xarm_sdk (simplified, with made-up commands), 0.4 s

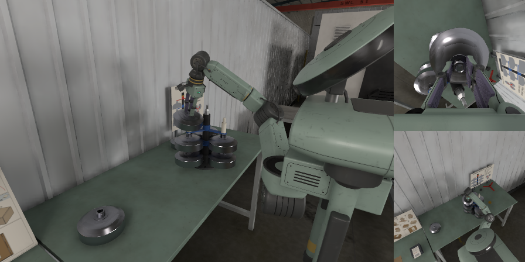R 720 -252 312, 30 -17 -94, 81 -47 35, 28. Base. Camera 164 604 568, 49 -81 -33, -85 -52 2
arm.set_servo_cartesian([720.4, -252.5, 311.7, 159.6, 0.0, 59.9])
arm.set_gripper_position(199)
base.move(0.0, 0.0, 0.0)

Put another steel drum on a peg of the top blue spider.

arm.set_servo_cartesian([725.3, -257.3, 304.9, 166.9, 0.2, 59.7])
arm.set_gripper_position(110)
